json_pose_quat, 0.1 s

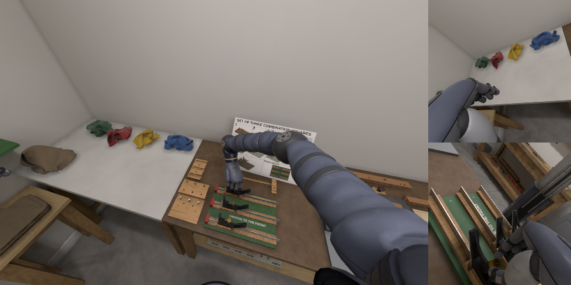R 502 -220 80, -7 0 -100, -100 4 7, 5, tips 15 32 124, 16 60 125, 6 44 74, -10 40 66, -21 39 59. L 372 371 479, 0 0 -100, -100 0 0, 96, tips 15 12 123, 21 -106 124, 4 -106 125, -13 -107 122, -28 -104 102. Base. Camera 131 -20 746, 72 -18 -68, -24 -97 0
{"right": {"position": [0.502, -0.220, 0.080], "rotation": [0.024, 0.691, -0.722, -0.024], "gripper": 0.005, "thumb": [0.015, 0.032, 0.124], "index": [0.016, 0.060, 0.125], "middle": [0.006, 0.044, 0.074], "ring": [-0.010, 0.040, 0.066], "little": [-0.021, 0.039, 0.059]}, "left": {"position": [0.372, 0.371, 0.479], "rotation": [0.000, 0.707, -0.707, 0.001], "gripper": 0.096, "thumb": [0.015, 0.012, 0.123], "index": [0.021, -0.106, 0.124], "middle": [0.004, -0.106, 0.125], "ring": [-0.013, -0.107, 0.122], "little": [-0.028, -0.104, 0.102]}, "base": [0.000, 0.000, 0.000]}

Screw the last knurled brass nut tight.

{"right": {"gripper": 0.000, "thumb": [0.017, 0.046, 0.119], "index": [0.019, 0.047, 0.120], "middle": [0.006, 0.044, 0.071], "ring": [-0.010, 0.040, 0.063], "little": [-0.020, 0.039, 0.057]}}
